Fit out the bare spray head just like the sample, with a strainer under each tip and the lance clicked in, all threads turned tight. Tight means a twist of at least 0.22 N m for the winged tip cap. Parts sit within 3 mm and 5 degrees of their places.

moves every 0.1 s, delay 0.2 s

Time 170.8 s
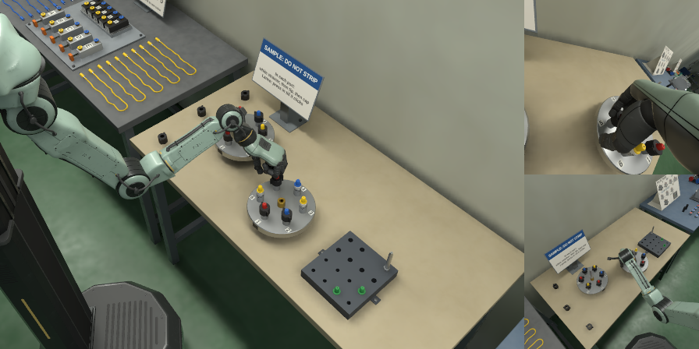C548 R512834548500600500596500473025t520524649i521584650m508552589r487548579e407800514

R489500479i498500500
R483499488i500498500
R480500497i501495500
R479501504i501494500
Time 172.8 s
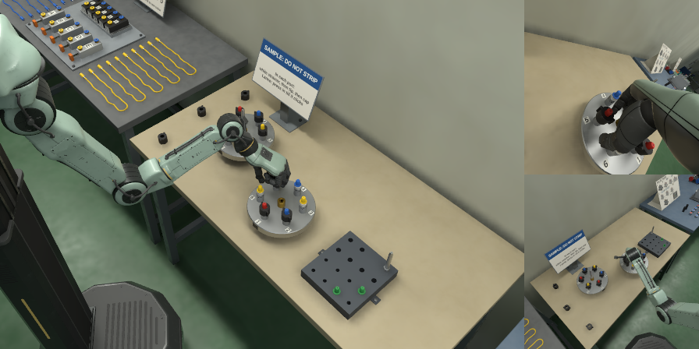C548 R511834538500600500596500473029t520524649i519592650m508552589r487548579e405802510

R483501513
R488500519i501496500
R497500521i501496500
R506501523i501497500
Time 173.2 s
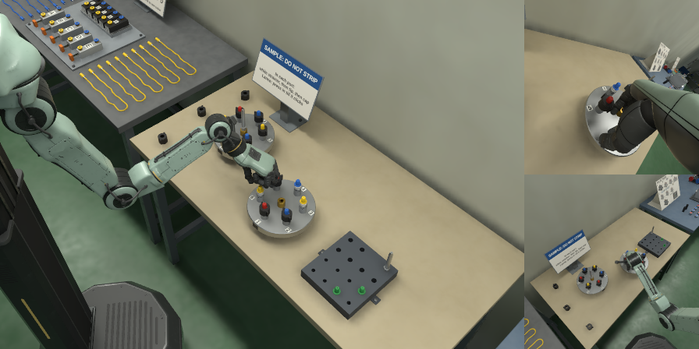C548 R503834539501600500596499473029t520524649i519592650m508552589r487548579e398804508

R514502520
R521502513
R523501502i500503500
R522501493i500504500
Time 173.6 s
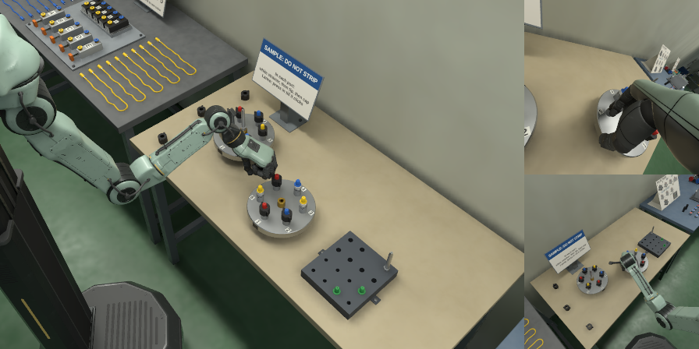C548 R504834548501600500596499472026t520524649i520585650m508552589r487548579e401802513

R518500485i499506501
R512500479i498507501
R503500474i497507501
R495500475500501500500i497503500
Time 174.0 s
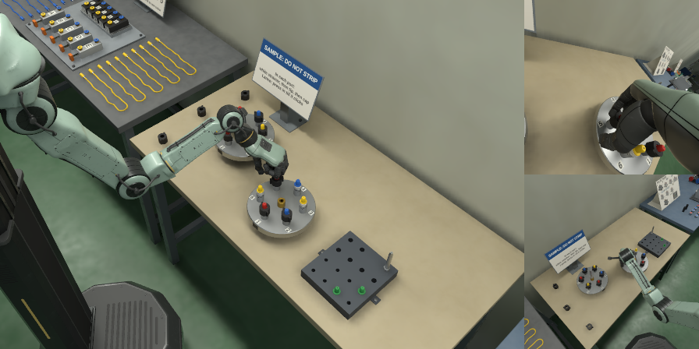C548 R512834548500600500596500474025t520524649i522585650m508552589r487548579e408800514

R500499488500506500500i499499500
R511500504500511500500i500498500
R512500508499509500500i501497499
R506500504499504500500
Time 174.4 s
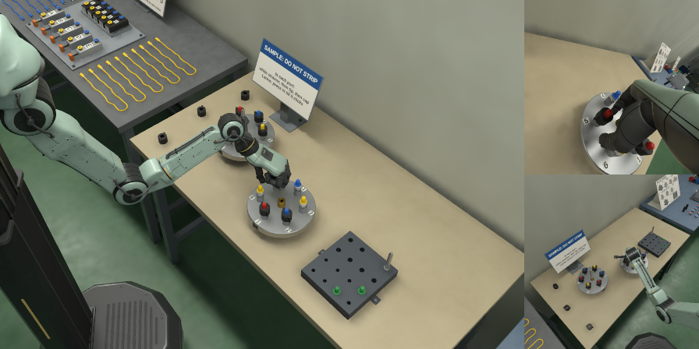C548 R513834538500600500595500470029t520524649i519592650m508552589r487548579e407801511

Ri500498500
hold
hold
hold
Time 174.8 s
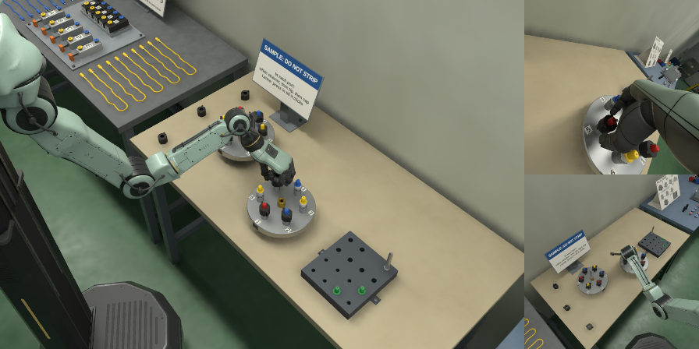C548 R516834541500600500592500462028t520524649i520589650m508552589r487548579e411798514

R501501501
R501502501
hold
hold
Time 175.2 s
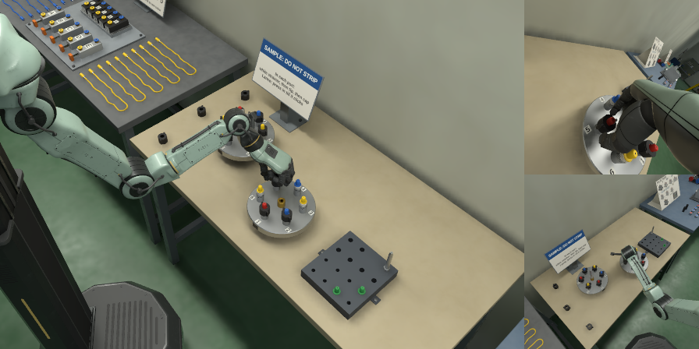C548 R516834541500600500592500462028t520524649i519589650m508552589r487548579e410798514

hold
hold
Rt500502500i500496500
Rt500506500i501492500
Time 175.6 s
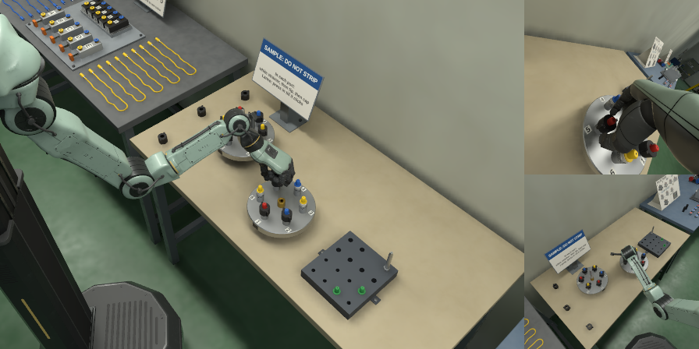C548 R516835541500600500592500462028t520524649i519589650m508552589r487548579e411798514

Rt500509500i501490500
Rt500511500i501489500
Rt499510500i500493500
Rt500502499i500496499
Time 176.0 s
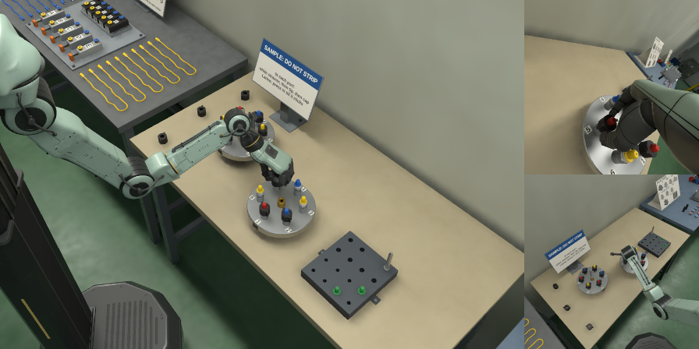C548 R516835541500600500592500462019t520529649i520582650m508552589r487548579e411798514

Rt501513496i502485495m500500498r500501498
Rt502524492i504474491m500500496r500500496
R500500500500504500500t503530490i505470489
R500499500500514500500t503530490i505471489m500500496r500500497
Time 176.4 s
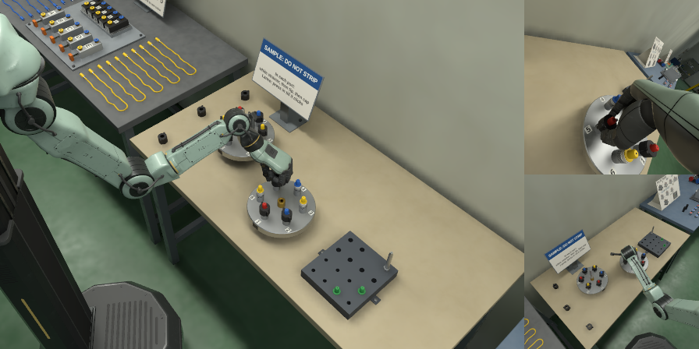C548 R516835541500600500592500462015t519531649i520578650m508552589r487548579e411798514

R500499500500523500500t503531490i505470489m500500496r500500497
R500499500500526500500t504531490i505471489m500500496r500500497
R500499500500526500500m500500496r500500497
R500499500500526500500m500500496r500501497
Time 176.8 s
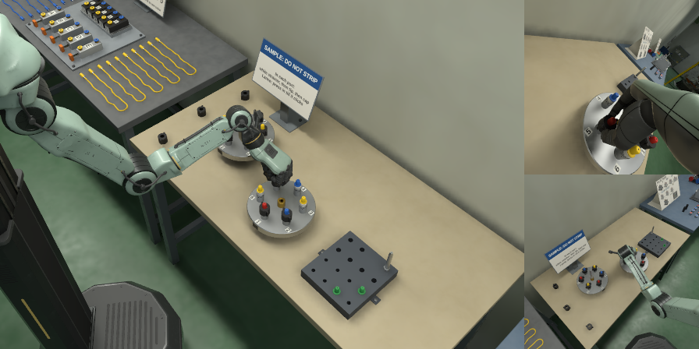C548 R516835541500600500583500444014t519532649i521577650m508553584r487549574e413796517

R500499500499526500500
R500499500499526500500m500500497r500501497
R500499500500526500500
R501499500500525501500m500501498r500501498
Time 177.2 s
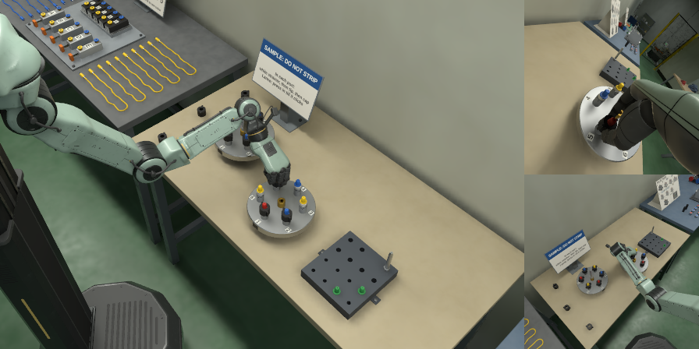C548 R516835541500600500555500416014t518532649i521577650m508553579r487549571e421790523

R501499499500525501500
R501499499500526500500t506531490m500501499r499502499
R501499499500526500500
R501499499500525501500
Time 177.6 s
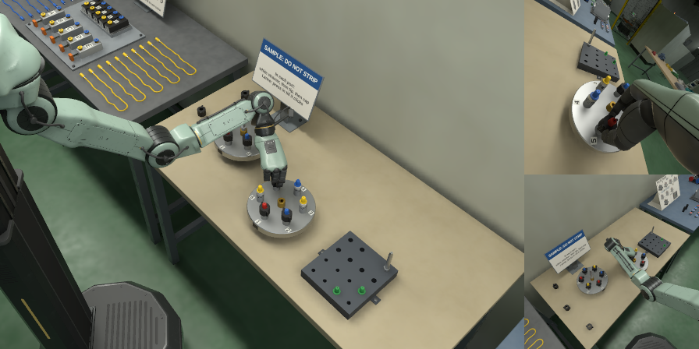C548 R516835541500600500519500402014t518531649i521577650m508554577r487550568e430780529

R501499499500523501500
R501499499501519500500
R501499499501514500500
Rt508531489
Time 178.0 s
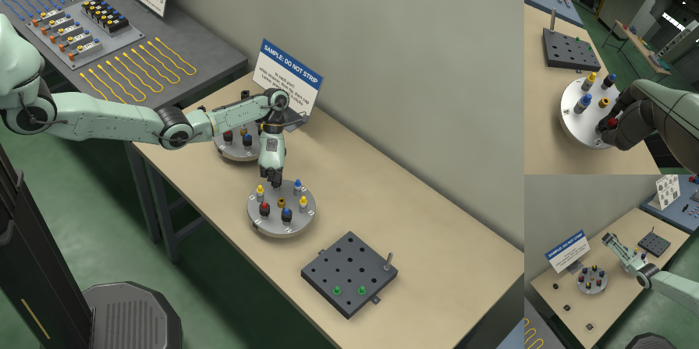C548 R516835541500600499481499402015t517532649i521577650m508554576r486552567e442766533

R501499499500502500500
hold
hold
R500500499
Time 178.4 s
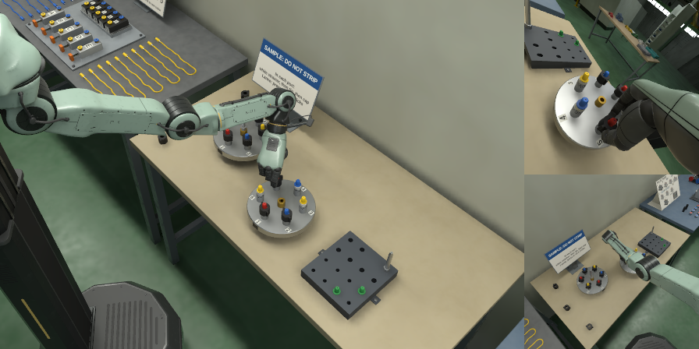C548 R515835541500600499468500405015t518532648i521577650m508554576r486552567e446759534

hold
hold
hold
Rt505525493i504477492
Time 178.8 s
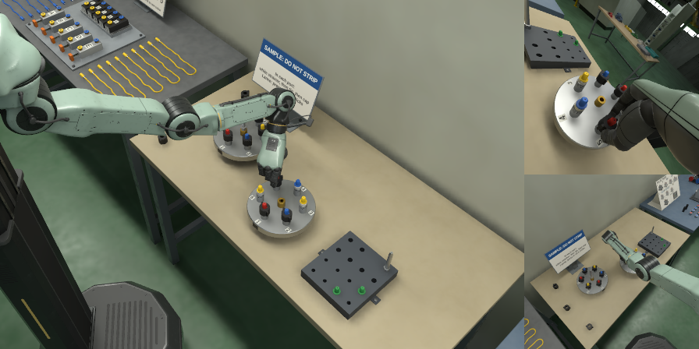C548 R515835541501600499468500405015t519531648i521577650m508554576r486552567e446759534

Rt501510498i501491498
Rt500499500i500501500
hold
Ri500501500
Rt501500500
Rt501499500i500502500
Rt501495500i499507500m500500502r500499503
R500500500t501492500i499510500m500501505r500499506
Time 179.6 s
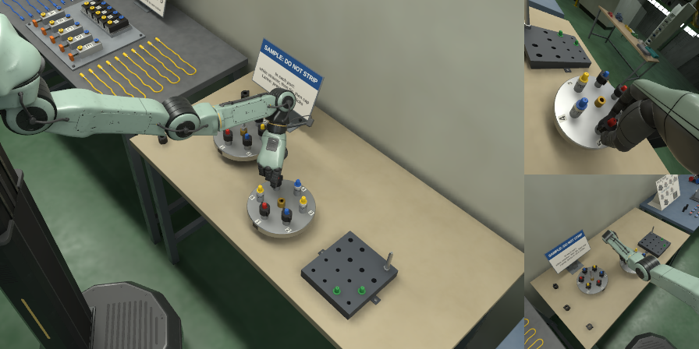C548 R515835541500600500468500405019t519528649i520579650m508554576r486552567e446759534

Ri499510500m500500507r500499506
Rt500497500m500500507r500499506
Rm500499506r501499505
Rm500499505r501498505
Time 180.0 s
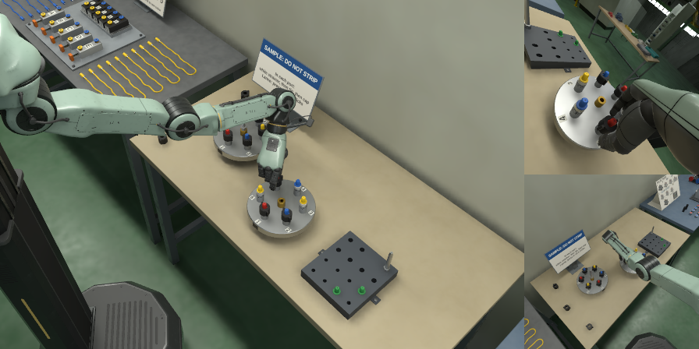C548 R515835541500600500468500405032t519521649i519589650m508554582r486551573e446759534

Rm500499504
Rr500499502
Rm500500502
hold
hold
